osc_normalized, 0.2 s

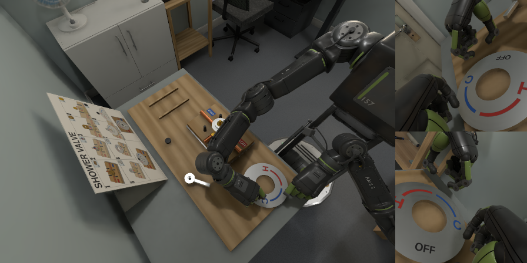R 539 -67 40, -8 17 -98, -42 89 18, 21, tips 16 22 107, 17 72 107, 6 44 74, -10 40 66, -22 39 60. L 409 7 40, 18 1 -98, -98 -8 -19, 21, tips 17 -21 107, 17 -72 108, 6 -44 74, -10 -40 66, -22 -39 60. Camera 707 -55 720, -22 -41 -88, -81 58 -7

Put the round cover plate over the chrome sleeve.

[0.000, 0.000, 0.000, 0.000, 0.000, 0.000, 0.55, 0.000, 0.000, 0.000, 0.000, 0.000, 0.000, 0.000, 0.000, 0.000, 0.000, 0.000, 0.000, 0.000, 0.000, 0.000, 0.000, 0.000, 0.000, 0.000, 0.000, 0.000, 0.55, 0.000, 0.000, 0.000, 0.000, 0.000, 0.000, 0.000, 0.000, 0.000, 0.000, 0.000, 0.000, 0.000, 0.000, 0.000]
